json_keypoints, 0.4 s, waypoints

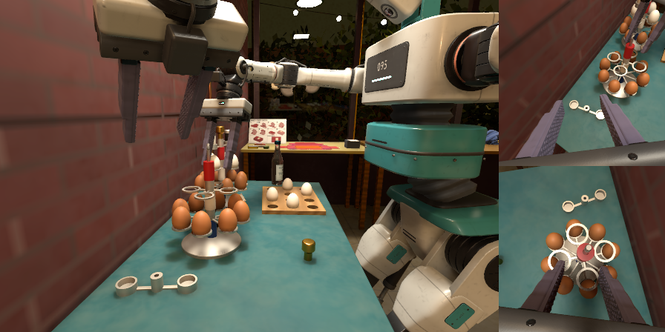R 571 45 208, 16 31 -94, 89 -46 1, 56. L 608 347 316, 38 -60 -71, -84 -54 0, 59. Base. Camera 483 698 339, 1 -98 -21, -100 0 -1
{"right": {"points": [551.3, 8.2, 320.8, 537.1, 62.5, 208.0, 604.9, 27.2, 208.4]}, "left": {"points": [562.5, 419.1, 401.2, 574.3, 326.0, 316.5, 641.2, 368.6, 316.2]}, "base": [0.0, 0.0, 0.000]}

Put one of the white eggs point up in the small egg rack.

{"right": {"points": [449.5, -110.2, 269.4, 432.8, -54.4, 157.8, 502.7, -85.0, 158.1]}, "left": {"points": [562.5, 418.9, 401.3, 574.3, 326.0, 316.5, 641.2, 368.5, 316.2]}, "base": [-0.1, 0.0, 0.000]}
